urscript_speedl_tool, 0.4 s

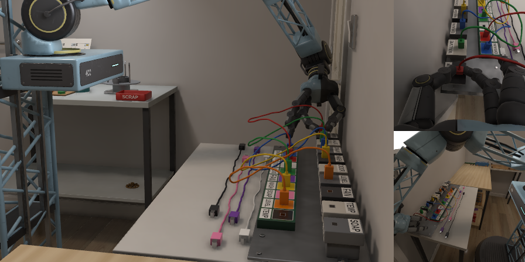R 363 311 1435, -7 66 -75, -98 8 17, 11, tips 0 -18 175, 30 95 176, 0 16 177, -30 95 177. Base. Camera 394, 0 22 97, 100 0 0

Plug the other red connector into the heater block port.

speedl(in_tool([0.016, -0.004, -0.019, 0.00, 0.00, 0.00]), a=5)
rq_move(254)
set_thumb([0.000, 0.000, 0.000])
set_index([0.000, 0.000, 0.000])
set_middle([0.000, 0.000, 0.000])
set_ring([0.000, 0.000, 0.000])
set_base([0.000, 0.000, 0.000])
